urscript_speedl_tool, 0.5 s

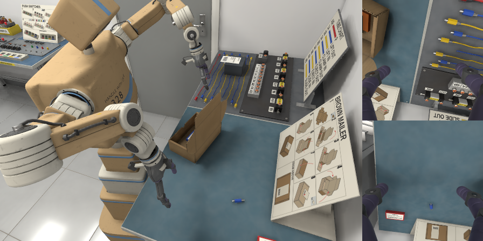R -83 647 381, 25 97 -3, 14 0 99, 102, tips 0 -60 146, 0 59 147. L 79 623 921, 29 94 -17, 15 13 98, 97, tips 0 57 146, 0 -56 147. Base. Camera 1643, -5 69 73, 100 8 0

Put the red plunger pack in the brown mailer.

speedl(in_tool([-0.190, -0.082, 0.102, 0.04, -0.22, 0.11]), a=5) # right
rq_move(48) # right
set_thumb([0.000, 0.000, 0.000]) # right
set_index([0.000, 0.000, 0.000]) # right
speedl(in_tool([0.000, -0.001, 0.000, 0.00, 0.00, 0.00]), a=5) # left
rq_move(59) # left
set_thumb([0.000, 0.000, 0.000]) # left
set_index([0.000, 0.000, 0.000]) # left
set_base([-0.001, 0.000, 0.000])
